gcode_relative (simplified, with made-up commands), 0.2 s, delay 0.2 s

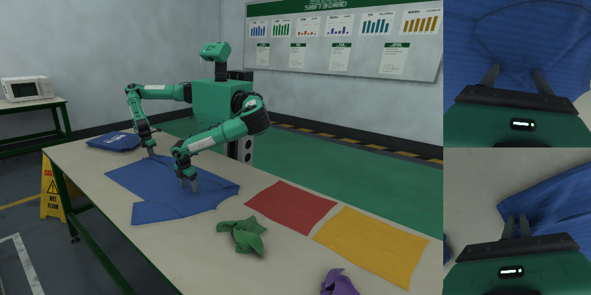R 410 -253 823, -19 0 -98, -2 100 0, 13. L 484 205 822, -18 0 -98, -2 100 1, 76. Base. Camera 1148 1065 1459, -67 -64 -37, -70 72 0

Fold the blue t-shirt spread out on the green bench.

T1 G91 G1 X11.8 Y0.0 Z0.2
T2 G91 G1 X17.4 Y0.1 Z0.0 A-0.5 B0.3 C0.0 S76.0
